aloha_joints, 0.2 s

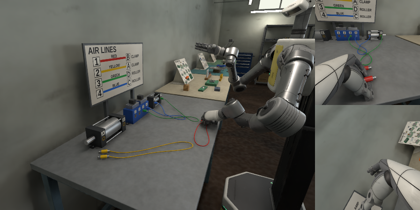R joints 29 31 -28 140 -22 -71 141, 590 -161 457, 74 65 17, 66 -75 3, 104, tips 9 -10 133, 25 112 135, 7 113 135, -11 113 131. L joints 16 68 -74 131 -19 -43 126, 425 174 4, 8 -57 -82, -99 -14 0, 8, tips 17 -34 122, 18 -68 124, 7 -47 80, -11 -44 71. Torso joints 777. Base. Camera 308 1232 490, 39 -86 -35, -91 -42 1
[0.286, 1.190, -1.283, 2.292, -0.329, -0.747, 2.203, 0.08, 0.017, -0.034, 0.122, 0.018, -0.068, 0.124, 0.007, -0.047, 0.080, -0.011, -0.044, 0.071, 0.506, 0.536, -0.484, 2.448, -0.385, -1.244, 2.468, 1.00, 0.009, -0.010, 0.133, 0.025, 0.112, 0.135, 0.007, 0.113, 0.135, -0.011, 0.113, 0.131, 0.777, 0.000, 0.000, 0.000]

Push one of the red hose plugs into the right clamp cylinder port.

[0.289, 1.187, -1.284, 2.289, -0.325, -0.746, 2.202, 0.02, 0.018, -0.038, 0.122, 0.019, -0.063, 0.124, 0.006, -0.047, 0.080, -0.011, -0.044, 0.071, 0.507, 0.535, -0.484, 2.447, -0.385, -1.244, 2.468, 1.00, 0.009, -0.010, 0.133, 0.025, 0.112, 0.135, 0.007, 0.113, 0.135, -0.011, 0.113, 0.131, 0.777, 0.000, 0.000, 0.000]
